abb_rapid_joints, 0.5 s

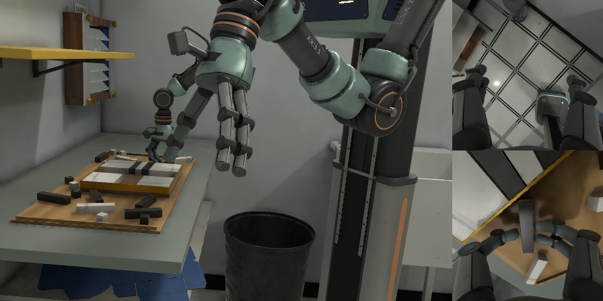R joints -29 56 66 71 -50 44, 209 -632 23, 0 0 -100, 36 -93 0, 24, tips 0 -21 130, 12 20 131, -12 20 131. L joints 16 -7 110 -17 -104 83, 546 243 289, 36 16 -92, 3 -99 -16, 126, tips 0 75 145, 12 -74 147, -12 -74 147. Torso joints 912. Base. Camera 783 674 410, -53 -82 -22, -85 53 6
T_ROB_R: MoveAbsJ [-29.3,55.9,66.4,70.6,-49.8,43.5], vmax, fine, tool0;
T_ROB_R: g_MoveTo 24.0;
T_ROB_R: Set_thumb [0.0,-21.1,129.6];
T_ROB_R: Set_index [11.5,19.9,131.1];
T_ROB_R: Set_middle [-11.5,20.1,130.8];
T_ROB_L: MoveAbsJ [16.2,-7.1,110.0,-16.6,-104.2,83.5], vmax, fine, tool0;
T_ROB_L: g_MoveTo 126.1;
T_ROB_L: Set_thumb [0.0,75.1,145.4];
T_ROB_L: Set_index [11.5,-74.1,146.5];
T_ROB_L: Set_middle [-11.5,-74.1,146.5];
Set_torso [911.7];
Set_base [0.0,0.0,0.0];

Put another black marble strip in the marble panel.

T_ROB_R: MoveAbsJ [-29.3,55.9,66.4,70.5,-49.8,43.5], vmax, fine, tool0;
T_ROB_R: g_MoveTo 10.7;
T_ROB_R: Set_thumb [0.0,-16.2,129.7];
T_ROB_R: Set_index [11.5,12.7,131.2];
T_ROB_R: Set_middle [-11.5,12.1,130.8];
T_ROB_L: MoveAbsJ [16.2,-7.1,110.0,-16.7,-104.2,83.4], vmax, fine, tool0;
Set_base [-0.1,0.1,0.0];
